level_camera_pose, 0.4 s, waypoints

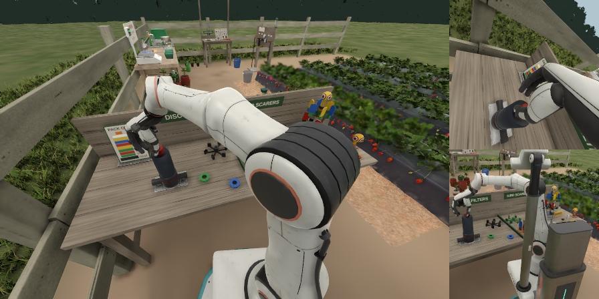R -314 427 461, -1 100 1, -93 -1 37, 41, tips 25 37 176, 34 99 178, 9 99 178, -14 57 93, -30 56 84. Base. Camera 671, 0 68 74, 100 0 0
R421607365499600501407499537041t500500500i500500500m500500500r500500500l500500500 B500500500

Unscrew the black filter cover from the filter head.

R426607369499600501407499537046t494495500
